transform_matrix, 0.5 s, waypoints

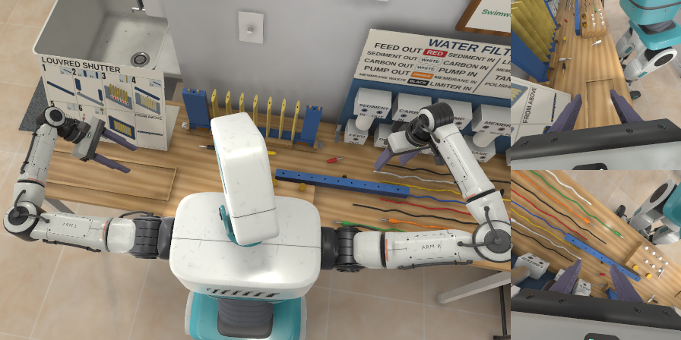R 340 -393 1027, 2 11 -99, -34 94 9, 70. L 358 406 913, -6 -66 -75, -100 9 0, 70. Base. Camera -210 -33 2106, 42 2 -91, 6 -100 0
right matrix: -0.942 -0.336 0.020 0.340 -0.332 0.937 0.108 -0.393 -0.055 0.095 -0.994 1.027; gripper: 0.070
left matrix: -0.066 -0.996 -0.060 0.358 -0.743 0.090 -0.664 0.406 0.666 0.001 -0.746 0.913; gripper: 0.070
base: 0.000 0.000 0.000

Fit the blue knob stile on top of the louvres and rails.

right matrix: -0.937 -0.349 -0.005 0.329 -0.340 0.909 0.241 -0.394 -0.079 0.228 -0.971 0.964
left matrix: -0.066 -0.996 -0.061 0.358 -0.743 0.090 -0.663 0.406 0.666 0.001 -0.746 0.913
